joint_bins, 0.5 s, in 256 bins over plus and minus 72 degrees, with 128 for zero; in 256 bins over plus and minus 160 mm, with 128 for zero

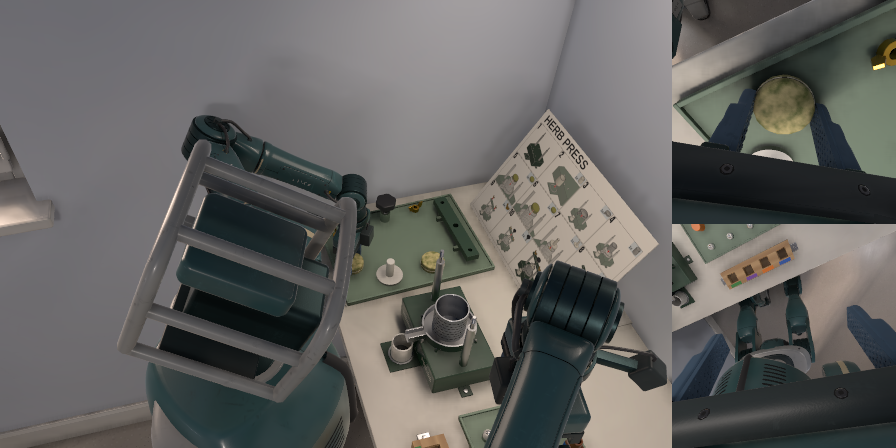R joints 157 30 -112 93 -34 104 -122, 327 -132 511, 0 0 -100, 0 -100 0, 110. L joints 86 115 -116 118 -103 62 -19, 201 511 32, 1 0 -100, 41 91 0, 51. Torso joints 405. Base. Camera 121 -436 1151, 3 69 -73, 100 -6 -1

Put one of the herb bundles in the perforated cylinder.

128 128 128 129 128 127 128 255 135 128 148 142 136 154 138 101 130 128 128 128
